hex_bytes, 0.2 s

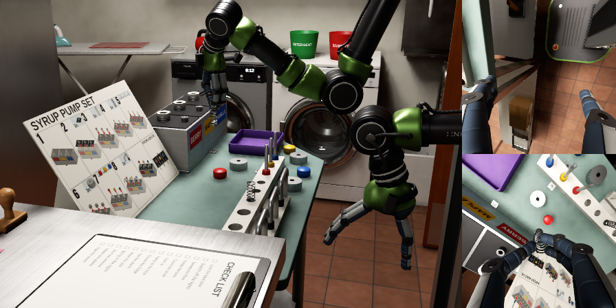R -50 331 1313, 0 100 0, 48 0 -88, 8, tips 0 -12 143, 12 11 145, -12 15 146. L 254 494 820, -25 97 6, 93 25 -26, 126, tips 0 75 145, 12 -74 147, -12 -74 147. Base. Camera 1340, 0 34 94, 100 1 0

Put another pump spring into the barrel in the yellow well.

7D95B777A7F67F889FFFF8007E781980082281280080E8018017FC801800800800000800800800800800800800800800800800800
